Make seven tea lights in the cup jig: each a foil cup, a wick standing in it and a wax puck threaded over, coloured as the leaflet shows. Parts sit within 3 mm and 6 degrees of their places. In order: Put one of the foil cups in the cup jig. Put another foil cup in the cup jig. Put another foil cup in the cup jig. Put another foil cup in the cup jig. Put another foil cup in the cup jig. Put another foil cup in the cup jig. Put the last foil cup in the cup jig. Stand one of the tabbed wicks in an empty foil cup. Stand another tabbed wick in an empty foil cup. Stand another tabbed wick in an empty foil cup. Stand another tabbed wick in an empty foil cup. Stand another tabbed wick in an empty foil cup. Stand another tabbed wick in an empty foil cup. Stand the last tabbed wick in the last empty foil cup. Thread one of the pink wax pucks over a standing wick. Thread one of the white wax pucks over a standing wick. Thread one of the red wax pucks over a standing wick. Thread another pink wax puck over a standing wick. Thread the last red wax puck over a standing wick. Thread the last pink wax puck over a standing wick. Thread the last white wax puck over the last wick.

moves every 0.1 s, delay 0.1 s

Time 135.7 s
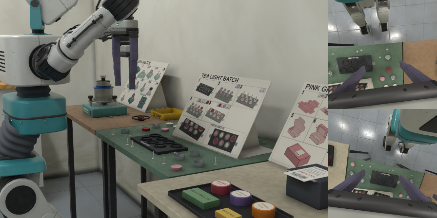C510 R467537641500600500449500586128e472482567 L460561711500600500449500586128e403509757

hold
B502500495
B508500482
B516500466
R502501499 L502501499 B523499451
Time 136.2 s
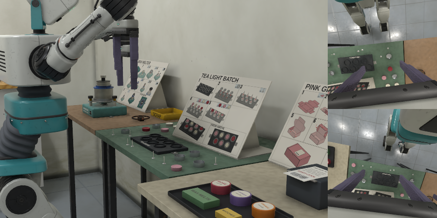C510 R468537639500600500452500588128e471482565 L464560709500600500452500588128e407509758

B528498441
B530498435
B530498435
B527499440
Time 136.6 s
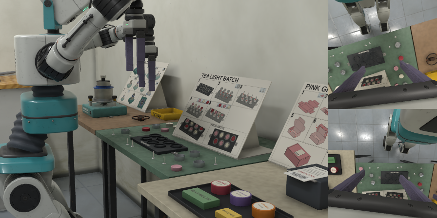C510 R478537626500600500469500595128e467483555 L486561696500600500469500595128e437509755

B522499450
B516499464
B509499481
hold
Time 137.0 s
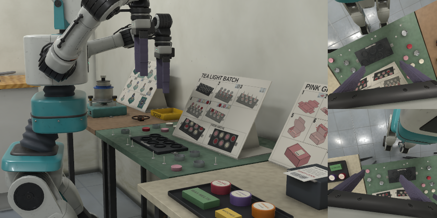C510 R483537616500600500482500598128e461483546 L500561684500600500482500598128e463509748

R499499502 L499499501
L499499501
hold
hold
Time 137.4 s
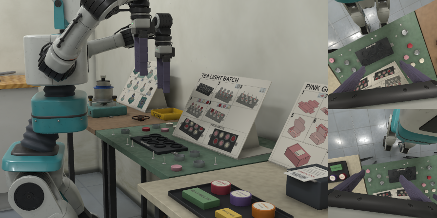C510 R483537616500600500482500598128e461482545 L500561684500600500482500598128e464509748

hold
hold
L501506512500498500460
L503514526500496500460
L504519537500494500460
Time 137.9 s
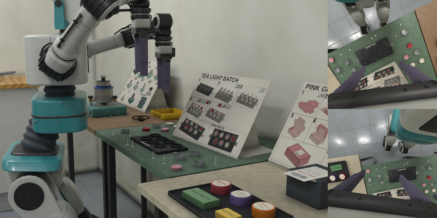C510 R483537616500600500482500598128e461482545 L501561686500600500481500598128e463510749

L505521543500493500500
L505523544500493500460
L505523544500494500460
L505523545501494500460
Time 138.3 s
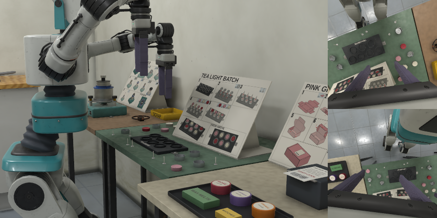C510 R483537616500600500482500598128e461482545 L502571704500600500472500596082e456516762

L507523544501493500460
L511524543500493500460
L515524542500493500500
L520524539501493500500
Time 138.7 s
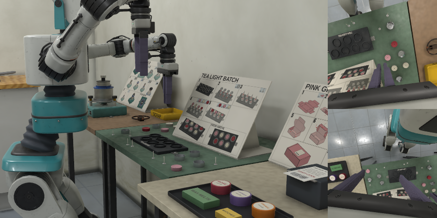C510 R483537616500600500482500598128e461482545 L505581723500600500463500593000e448522771

L523524537501493500500
L527524534500493499500e503505497
L531524532501493499500e510505492
L534523529501493499500
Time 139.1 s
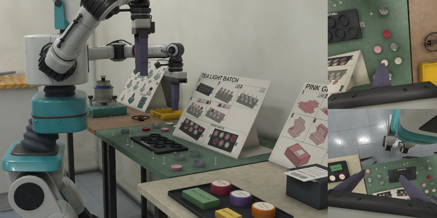C510 R483537616500600500482500598128e461482545 L515592740499600499453500588000e447526772

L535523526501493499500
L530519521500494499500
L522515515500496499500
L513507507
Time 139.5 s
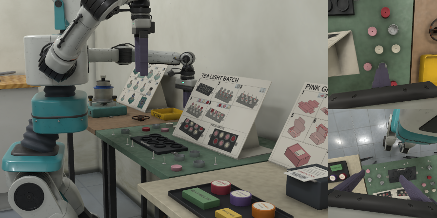C510 R483537616500600500482500598128e461482545 L528602752499600499444500583000e455530764

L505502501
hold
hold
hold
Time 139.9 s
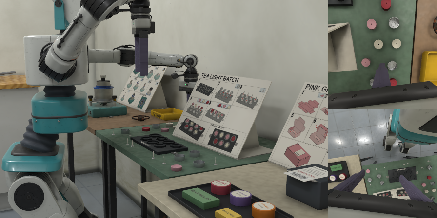C510 R483537616500600500482500598128e461482545 L531604754500600500443500582000e457531762

hold
L498501508500498500500
L495502518500497500500
L493504527500496500500
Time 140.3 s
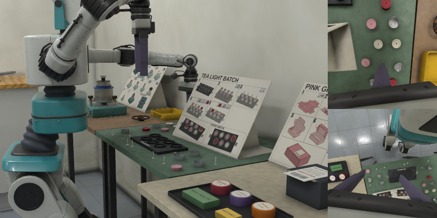C510 R483537616500600500482500598128e461482545 L531604755500600500442500581000e456531762

L492505530500495500500
L493505526500496500500
L495505519500497500500
L498503509
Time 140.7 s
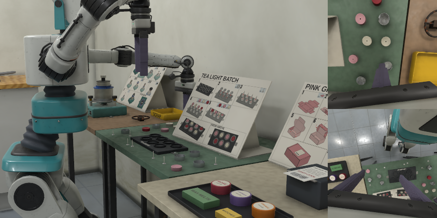C510 R483537616500600500482500598128e461482545 L528606767500600500437500577000e453532766

L499501503
hold
hold
L499501503
L499502505
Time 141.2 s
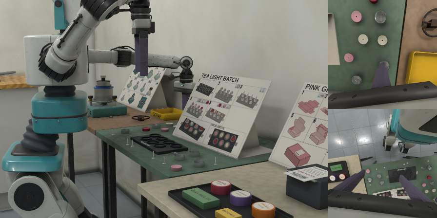C510 R483537616500600500482500598128e461482545 L527607769500600500436500577000e452532767

L499505504
L500508501
L500509500
L500507500501500500509
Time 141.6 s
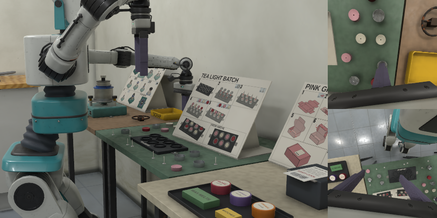C510 R483537616500600500482500598128e461482545 L526609771500600500436500577000e452533767

L500504500
hold
hold
R501502500500500500460 L500498499
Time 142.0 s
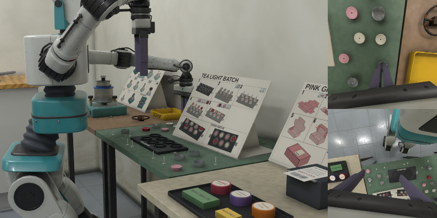C510 R483537616500600500482500598128e461482545 L526611771500600501436499577006e452534766

R507515500500500500460 L496487494
R514529501500500500460 L492478487
R519540501500500500460e513512501 L484481472
R523546502500500500460e514513502 L475490459
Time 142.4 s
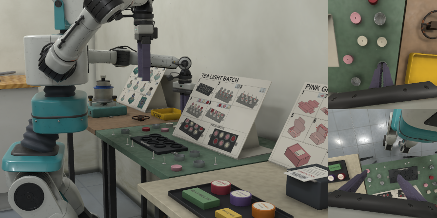C510 R486544617500600500483500598100e464485545 L525606768500600501436500577006e450532769

R524549502500500500460e516516503 L472496453
R525550501500500499460e517517504 L472499452
R525550501501500499460e517518505 L474499451
R525549502501500499463e517518507 L476499449
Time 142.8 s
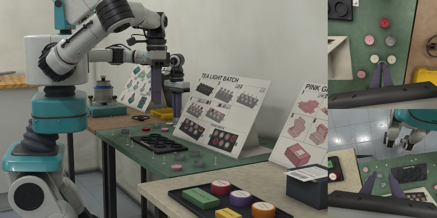C510 R496565617499600499483501598037e471492547 L514603748501600501436499577006e443530774

R525549502e517518509 L479499448
R525549502e518519511 L482499447
R524550502e518521512 L485499446
R524549501e517522513 L488500445
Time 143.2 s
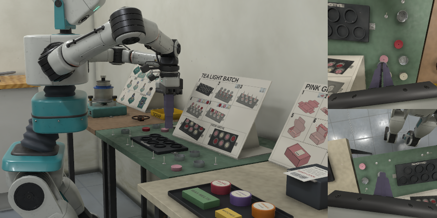C510 R507587618499600500483500598000e479500552 L505602726501600501436499577006e446530772

R519542501e513519511 L490500445
R513533501 L491499445
R506518501 L492498445499500500500
R502505500 L493499447
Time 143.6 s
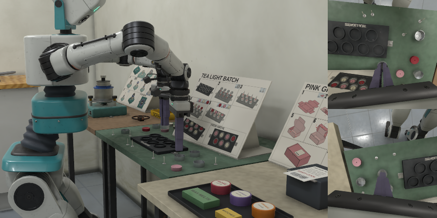C510 R515605619499600500483500598000e485508557 L501602702500600501436499577006e457531762

L494500454
L495501465
L497501481
hold
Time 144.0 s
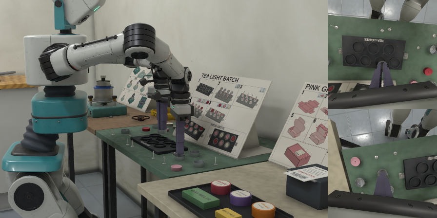C510 R515607619500600500483500598000e485509557 L499602682500600501436499577006e466532748

hold
hold
hold
R500502500
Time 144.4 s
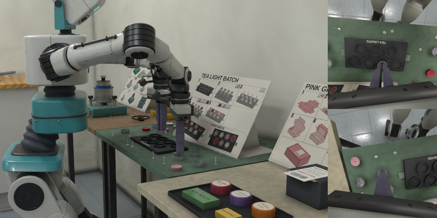C510 R515607619500600500483500598000e485509557 L498602680500600501436500577006e466532748

R500504500 L500501500
R500506500 L500508500
R500507500 L500514500
R499508500 L500514500
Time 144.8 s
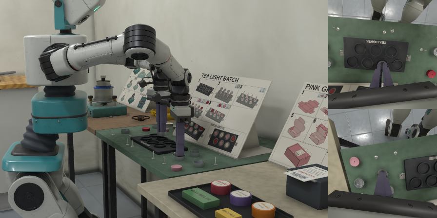C510 R515609619500600500483500598000e486510557 L498604680500600500436500577006e466533748

R499507500 L500510500
R500504500 L500505500
L500502500
hold
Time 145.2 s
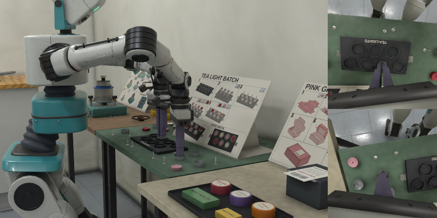C510 R515611619500600500483500598000e486511558 L498608680500600500436500577006e466535748

R500500500500500500510 L500500500500500500495
hold
hold
hold
R500498501 L500497500
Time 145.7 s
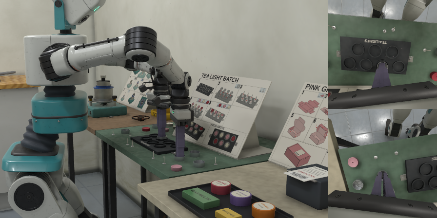C510 R515611619500600500483500598006e486511558 L498608680500600500436500577000e466535747

R498489504 L500485500
R495480509 L501472502
R489481522 L504472515500501499500
R483487535e509488525 L508480530501502498500
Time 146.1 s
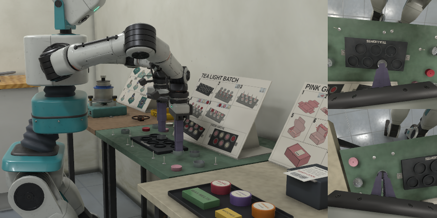C510 R513605622500600500483500599006e486509558 L499600681501600500436500577000e466532748

R480492541 L511490543502503498500
R479496542 L513496549503504497500
R479498542 L513500552503503497500
R479498541 L513501552503503496500e478495527
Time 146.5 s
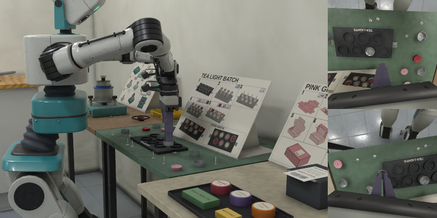C510 R504602640500600500483500598006e490505570 L503596700505600503440500580000e459528759

R483499534 L514500552503504496500
R488500525 L514500552503504496500
R493500514 L516500552503503496500
L519500550503503497500
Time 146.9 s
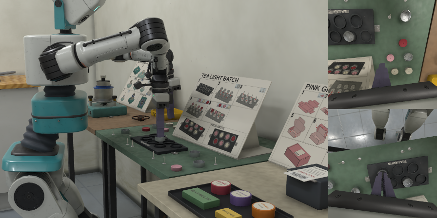C510 R497602653500600500483500598006e493505584 L509596724511599507444500583000e449527770

L526500546503504496500
L532500541503504496500
L539500535503503496500
L545499528502503496500
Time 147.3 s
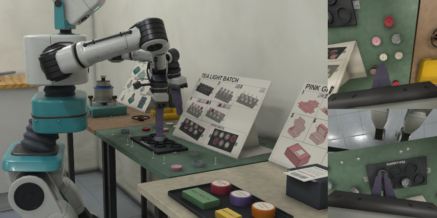C510 R497602653500600500483500598006e493505584 L521596744516598510449500586000e444527774

L549499520502504495500
L552501515503504495500
L552506511503504495500
L548512509502503495500
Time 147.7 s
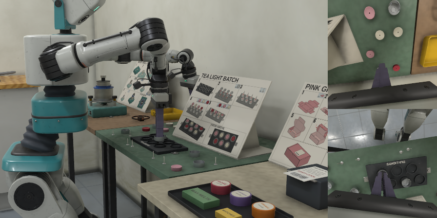C510 R497602653500600500483500598006e493505584 L542596753522597512454500589000e453528766

L533521506502503495500
L517526502502502496500
L506518500
L502506498
